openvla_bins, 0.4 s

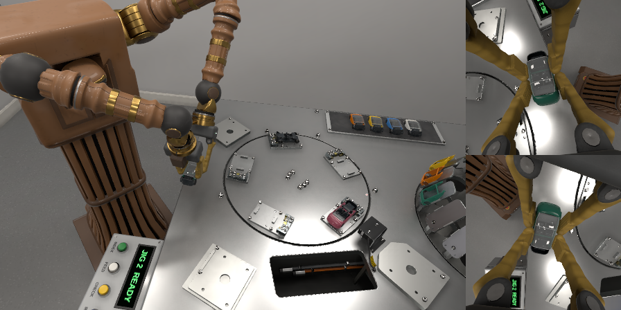R -119 41 841, 3 55 84, 96 22 -18, 35. L -111 30 873, -20 97 14, -96 -23 18, 41. Camera 726, 3 -71 -70

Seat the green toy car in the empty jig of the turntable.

128 129 129 128 128 128 74 128 128 128 128 128 128 50
